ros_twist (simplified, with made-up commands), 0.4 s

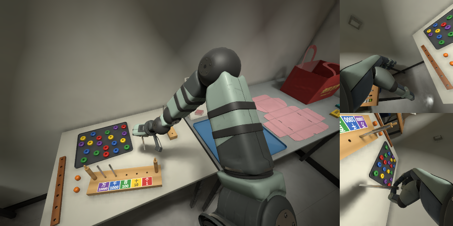R 546 -214 171, 40 -24 -89, 66 75 9, 0, tips 15 29 90, 16 45 92, 6 37 55, -9 36 49. L 541 288 308, 0 1 -100, -99 -13 0, 81, tips 13 10 103, 18 -89 104, 3 -89 105, -11 -90 102. Base. Head -38 42. Camera 120 -52 711, 58 -46 -67, -62 -78 0

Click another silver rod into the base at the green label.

right_twist: {linear: {x: -0.081, y: 0.212, z: -0.012}, angular: {x: 0.01, y: 0.00, z: 0.40}}
right_gripper: {position: 0.000}
right_thumb: {thumb_x: 0.001, thumb_y: 0.003, thumb_z: -0.002}
right_index: {index_x: 0.000, index_y: 0.000, index_z: 0.000}
right_middle: {middle_x: 0.000, middle_y: 0.000, middle_z: 0.000}
right_ring: {ring_x: 0.000, ring_y: 0.000, ring_z: 0.000}
left_twist: {linear: {x: 0.000, y: 0.001, z: 0.000}, angular: {x: 0.00, y: 0.00, z: 0.00}}
left_gripper: {position: 0.081}
left_thumb: {thumb_x: 0.000, thumb_y: 0.000, thumb_z: 0.000}
left_index: {index_x: 0.000, index_y: 0.000, index_z: 0.000}
left_middle: {middle_x: 0.000, middle_y: 0.000, middle_z: 0.000}
left_ring: {ring_x: 0.000, ring_y: 0.000, ring_z: 0.000}
cmd_vel: {linear: {x: 0.000, y: 0.000}, angular: {z: 0.000}}
head: {pan: 0.00, tilt: 0.00}
